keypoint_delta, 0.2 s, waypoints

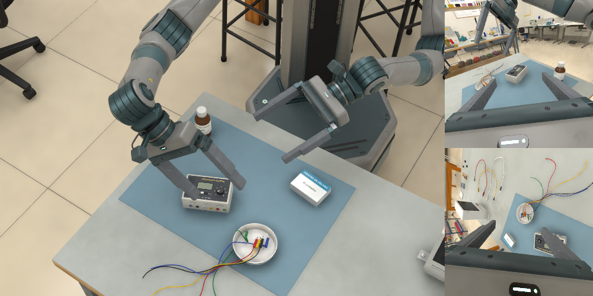R -63 1084 693, 58 76 -28, -73 64 24, 128. L 65 1133 862, -86 31 -41, -43 0 90, 128. Camera 1254, -4 81 59, 100 5 0

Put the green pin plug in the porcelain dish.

R499500502 L499500501
